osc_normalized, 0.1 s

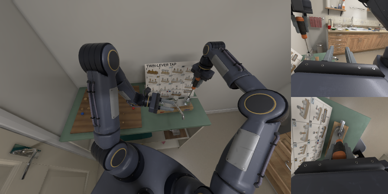R 608 -54 1118, 0 -1 -100, -55 -83 0, 29. L 392 37 1099, 23 -97 -5, -97 -23 0, 36. Base. Head 25 52. Camera 42 33 1584, 56 27 -79, 43 -90 0

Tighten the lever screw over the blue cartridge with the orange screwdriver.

[0.002, 0.005, 0.000, 0.002, -0.002, -0.327, 0.99, 0.000, 0.000, 0.000, 0.000, 0.000, 0.000, 0.35, 0.000, 0.000, 0.000, 0.000, 0.000]
